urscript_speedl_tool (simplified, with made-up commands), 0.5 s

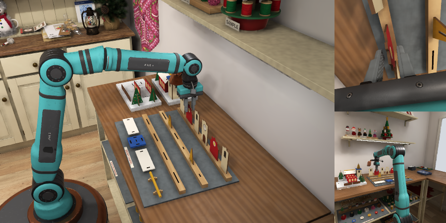R 90 793 1255, 0 100 0, -95 0 -32, 24. Base. Camera 893, -1 54 84, 100 2 0

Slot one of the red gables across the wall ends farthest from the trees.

speedl(in_tool([-0.001, 0.000, 0.008, 0.00, 0.00, 0.00]), a=5)
rq_move(255)
set_base([0.000, 0.000, 0.000])
